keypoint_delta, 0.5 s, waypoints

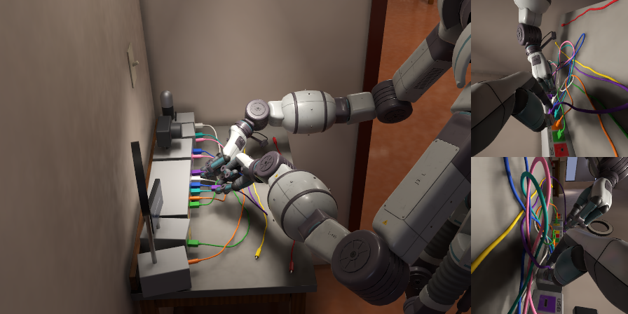R -135 1044 1430, -84 53 -10, 3 -13 -99, 0, tips 21 45 153, 24 72 155, 8 54 93. L -77 998 1293, -75 66 8, 3 15 -99, 3, tips 18 -42 153, 25 -75 155, 9 -56 79. Base. Camera 1084, -2 57 82, 100 4 0

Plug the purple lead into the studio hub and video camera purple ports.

R494499501t500500500i500499500m500500501 L500500500499499504499501496t502493498i501506498m500500500 B500500500
